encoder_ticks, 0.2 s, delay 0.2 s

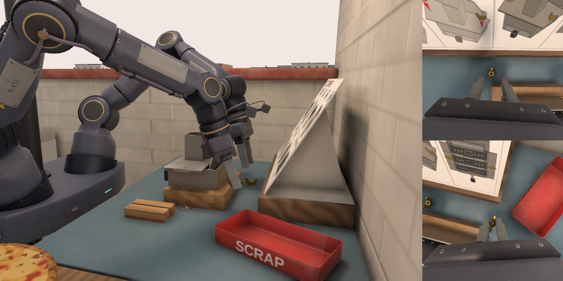R joints -6 48 27 85 125 -50 37, 579 -15 919, 33 11 -94, 32 -95 0, 14. L joints 16 39 30 90 130 -53 30, 569 198 911, 25 -2 -97, -8 -100 0, 40. Torso joints 482. Camera 719 -690 1154, -28 94 -20, 96 29 1
1983,2599,2352,3012,3470,1481,2466,14,2228,2495,2384,3069,3524,1449,2389,40,482

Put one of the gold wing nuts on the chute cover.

2014,2461,2445,3128,3538,1441,2373,0,2228,2495,2384,3069,3524,1449,2389,40,482
